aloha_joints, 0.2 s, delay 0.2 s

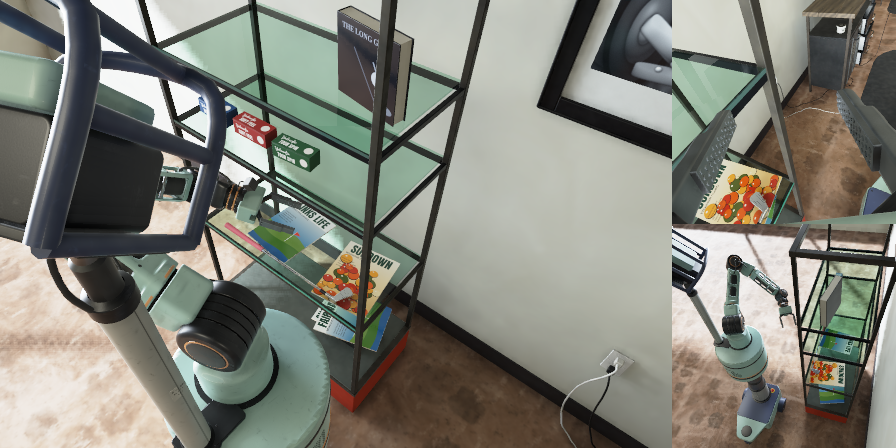R joints -22 58 -69 131 -23 48 -60, 170 -328 540, -82 -49 -29, -52 85 5, 77. Torso joints 329. Camera -397 210 1355, 43 -53 -73, -77 -64 1
[-0.379, 1.009, -1.197, 2.294, -0.399, 0.843, -1.044, 0.97, 0.329]

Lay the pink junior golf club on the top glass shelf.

[-0.140, 1.130, -0.956, 2.159, -0.170, 0.810, -0.964, 0.68, 0.329]
